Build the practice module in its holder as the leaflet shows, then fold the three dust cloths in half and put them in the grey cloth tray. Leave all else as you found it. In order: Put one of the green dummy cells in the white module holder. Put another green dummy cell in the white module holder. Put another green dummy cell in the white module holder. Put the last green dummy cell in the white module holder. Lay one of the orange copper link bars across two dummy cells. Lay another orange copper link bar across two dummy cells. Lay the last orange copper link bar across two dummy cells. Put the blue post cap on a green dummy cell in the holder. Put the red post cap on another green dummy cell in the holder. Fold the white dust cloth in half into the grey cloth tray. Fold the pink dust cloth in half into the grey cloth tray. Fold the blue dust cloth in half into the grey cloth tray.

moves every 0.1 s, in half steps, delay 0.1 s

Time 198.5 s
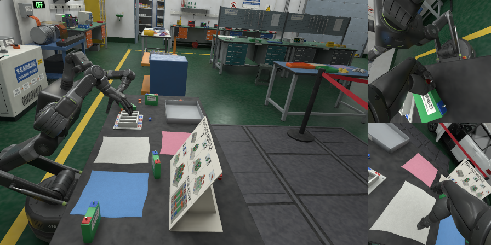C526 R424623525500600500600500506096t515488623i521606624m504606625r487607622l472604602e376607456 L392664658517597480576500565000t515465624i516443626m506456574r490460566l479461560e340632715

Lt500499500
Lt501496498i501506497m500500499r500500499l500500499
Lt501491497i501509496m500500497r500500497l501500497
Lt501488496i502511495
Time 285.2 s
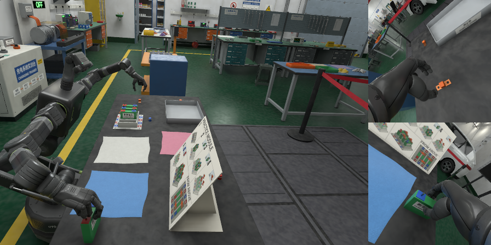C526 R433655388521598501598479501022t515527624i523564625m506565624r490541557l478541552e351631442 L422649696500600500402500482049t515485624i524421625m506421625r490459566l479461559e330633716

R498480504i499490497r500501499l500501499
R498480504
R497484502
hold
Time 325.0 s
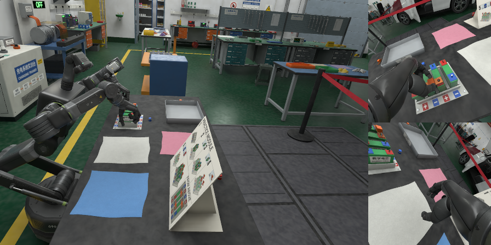C526 R438633519500600500578500562049t514515624i524579625m506579625r490540566l478539560e368611451 L412642599505595468401501489007t515469624i515439625m506455563r490457556l478458551e379602691

L497504500504498499500
L498506501
L498506501
L498506501
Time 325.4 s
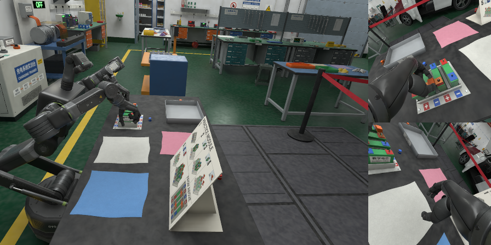C526 R438633519500600500578500562049t514515624i524579625m506579625r490540566l478539560e368611451 L412643599505596473401502488007t515469624i515439625m506455563r490457556l478458551e381600689

L498506501
L498506501
L498504501
L497502502
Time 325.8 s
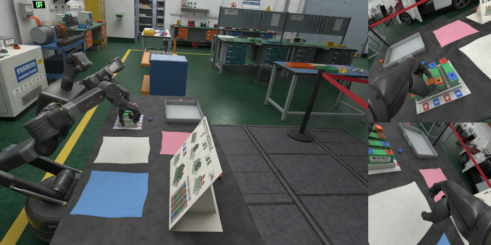C526 R438633519500600500578500562049t514515624i524579625m506579625r490540566l478539560e368611451 L413645599505596473401502488007t515469624i515439625m506455563r490457556l478458551e381601689

L498498501
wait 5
L497498502t500494499i501507498
Lt500499500i500502500
Lt500501500i500499500
Lt500501500i500499500
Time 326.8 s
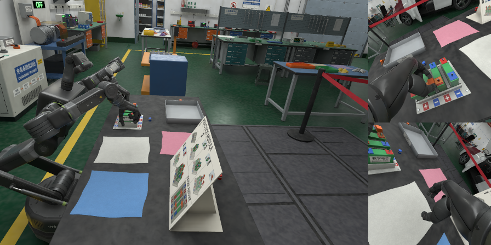C526 R438633519500600500578500562049t514515624i524579625m506579625r490540566l478539560e368611451 L413645599505596473401502488009t515470624i515438626m506455563r490457556l478458551e381601689

Lt500502500i500498500
Lt500502500i500498500
Lt500502500i500498500
Li500498500m500500502r500502502l500501501
Lt500501500i500498500m500501507r500502506l501502505
Lm500501505r500500505l500502504
Lt500503500i499497500m500501507r500500503l501502504
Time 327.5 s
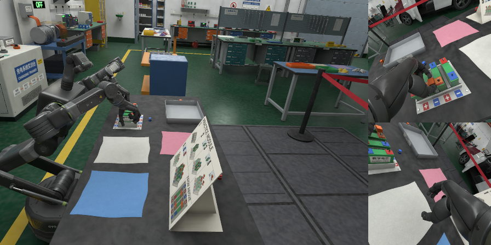C526 R438633519500600500578500562049t514515624i524579625m506579625r490540566l478539560e368611451 L413645599505596473401502488013t515473624i515434625m506455565r490459558l478459552e381601689

Lt500505500i499496500m500500505r500500502l500501504
Li500496500m500500505r500500502l501500504
Lr500500502
Lr500500502
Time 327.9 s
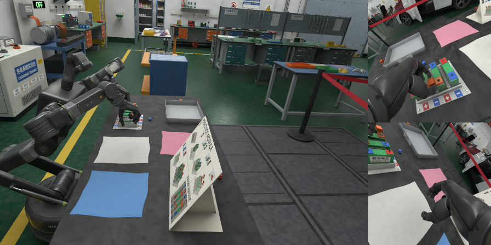C526 R438633519500600500578500562049t514515624i524579625m506579625r490540566l478539560e368611451 L413645599505596473401502488019t515477624i515429626m506456572r490459563l478461558e381601689

Lm500500501r500500502l500500501
Lr500500502
hold
Lr500501501
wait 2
L499478506
L504458515t501502500i500499500
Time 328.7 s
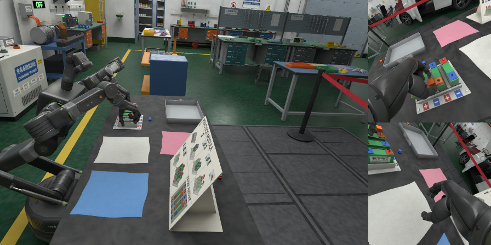C526 R438633519500600500578500562049t514515624i524579625m506579625r490540566l478539560e368611451 L412645599505596473401502488021t515478624i515428626m506456574r490460566l479461560e381601689

L515442539507494502500
L526442563512486506500t500502500i500499500
L538452582515484506500
L543466585514484505500
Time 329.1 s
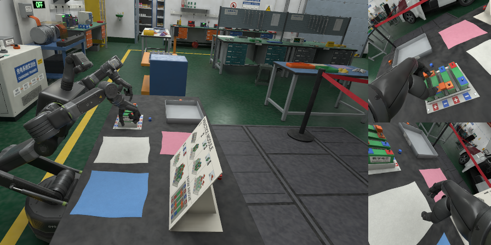C526 R438633519500600500578500562049t514515624i524579625m506579625r490540566l478539560e368611451 L416635608505597478402501482023t515480624i515427626m506456574r490460566l479461560e377600691

L544482580510478503500e477506520
L542492571507470502500i500499500
L546500573503466500500
L552504581503464500500
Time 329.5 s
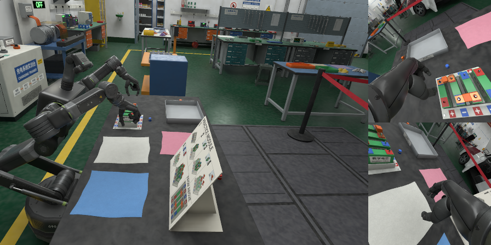C526 R438633519500600500578500562049t514515624i524579625m506579625r490540566l478539560e368611451 L425632622505599484405499468024t515480624i515427626m506456574r490460566l479461560e373601695

L557508587503464500500
L558508589503464500500
L558508589502466499500e493512510
L558506589502466499500
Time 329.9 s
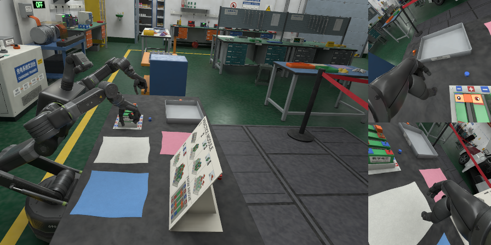C526 R438633519500600500578500562049t514515624i524579625m506579625r490540566l478539560e368611451 L436633639508599486415499447024t515480624i515426626m506456574r490460566l479461560e371604698

L557506587503466500500
L556506586503466500500t500501500
L554506580503468500500
L546504570502472499500
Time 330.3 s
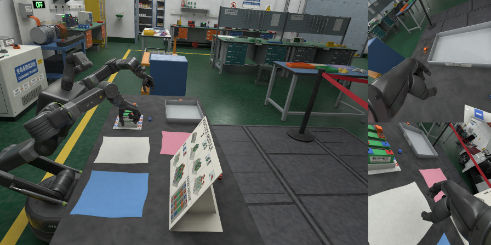C526 R438633519500600500578500562049t514515624i524579625m506579625r490540566l478539560e368611451 L447635655510599489429499429024t515480624i515426626m506456574r490460566l479461560e371606699

L534504554502478499500
L524502537502484499500
L513500520
hold
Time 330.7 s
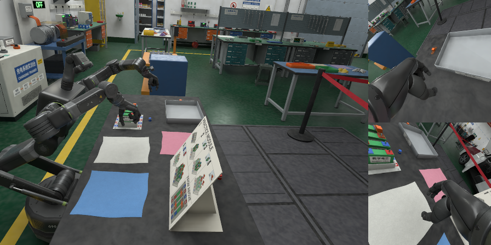C526 R438633519500600500578500562049t514515624i524579625m506579625r490540566l478539560e368611451 L454636665511599491439500420025t515481624i515426626m506456574r490460566l479461560e373608698

hold
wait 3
L497496500
Le502494496
hold
